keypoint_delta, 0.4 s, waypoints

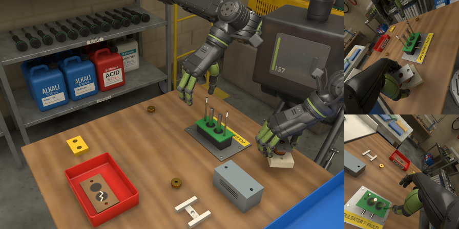R 75 462 712, -1 100 2, -82 0 -57, 63, tips 15 8 124, 24 86 125, 7 86 125, -10 40 66, -22 39 59. L 272 551 601, 0 100 0, 100 0 -4, 50, tips 15 -13 124, 21 -78 125, 4 -78 125, -12 -78 122, -28 -74 109. Base. Camera 1416, 0 60 80, 100 0 0

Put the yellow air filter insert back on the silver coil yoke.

R352508484505500498497499494t500500500i500500500m500500500r500500500l500500500 L431410578483499525520500482t500470494i500516497m500510497r500504500l500500500 B500500500
